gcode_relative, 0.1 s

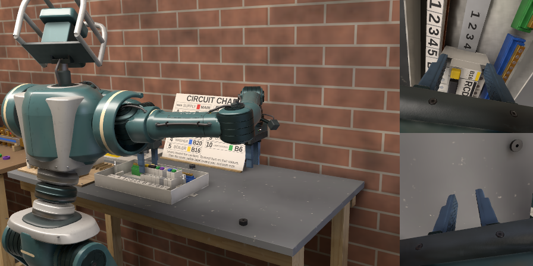R 382 -427 144, 0 0 -100, -100 0 0, 30. L 364 -3 68, -1 0 -100, 100 -1 -1, 58. Base. Camera -846 -1101 569, 79 57 -23, 57 -82 -3

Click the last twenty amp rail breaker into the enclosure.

T2 G91 G1 X0.5 Y2.5 Z12.7
